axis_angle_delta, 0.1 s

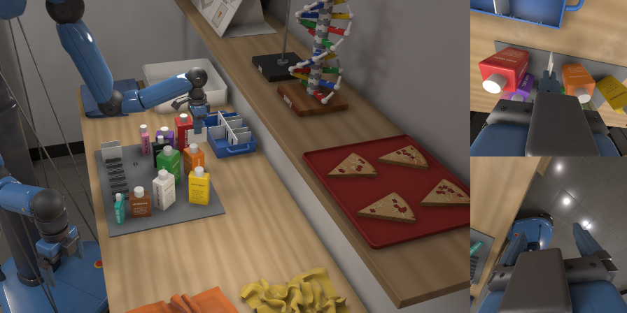R 439 -299 152, 0 0 -100, 0 -100 0, 94. L 410 451 150, 0 -1 -100, 72 -70 0, 2. Base. Camera 1168 -848 1133, -33 73 -59, 90 44 4

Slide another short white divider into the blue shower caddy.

right position: 0.0 0.0 0.0
left position: 1.3 5.0 0.2; rotation: 0.90 -0.44 0.08 0.3; gripper: 0.0
base: 0.0 0.0 0.0
